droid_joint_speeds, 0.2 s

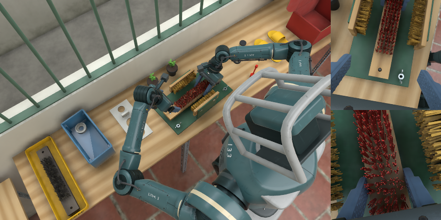R joints 39 67 -57 106 -87 61 -53, 415 -245 42, 9 51 -86, 99 -17 0, 51. L joints 65 17 -61 92 -97 85 -33, 448 -49 172, -9 -50 -86, -98 17 0, 100. Torso joints 417. Base. Camera 94 335 1166, 31 -31 -90, -77 -64 -4

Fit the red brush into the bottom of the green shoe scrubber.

[-0.04, -0.03, -0.02, -0.04, -0.02, -0.04, -0.03, 0.62, 0.00, 0.00, 0.00, 0.00, 0.00, 0.00, 0.00, 0.09, 0.000, 0.000, 0.000, 0.00]
